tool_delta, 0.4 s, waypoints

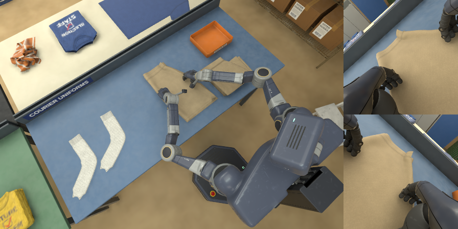R 107 1195 664, -2 100 -2, -70 0 72, 70, tips 15 4 125, 21 89 125, 4 89 125, -13 90 122, -28 92 108. L -48 1196 549, 3 100 2, 49 0 -87, 70, tips 15 -4 124, 21 -89 125, 4 -89 125, -12 -90 122, -27 -91 109. Base. Camera 2016, -1 94 33, 100 1 0

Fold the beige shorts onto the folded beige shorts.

R499500505500500500500t500501500i500500500m500500500r500499500l500500500 L500500503t500499500i500500500m500500500r500500500l500499500 B500500500
